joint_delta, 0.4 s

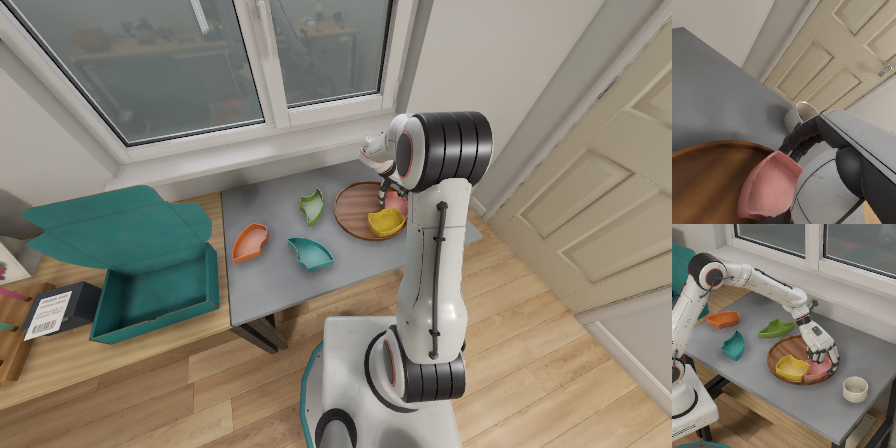R joints -3 31 100 -65 64 92, 655 -98 45, -3 -1 -100, 24 -97 1, 90, tips 21 10 177, 34 121 178, 9 122 178, -14 61 80, -31 59 72. Torso joints 449. Base. Camera 15 156 727, 60 -1 -80, -1 -100 0

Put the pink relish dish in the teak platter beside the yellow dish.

R499499500499504498473t501510500i500495500m500495500r500500500l501500501 B500500500
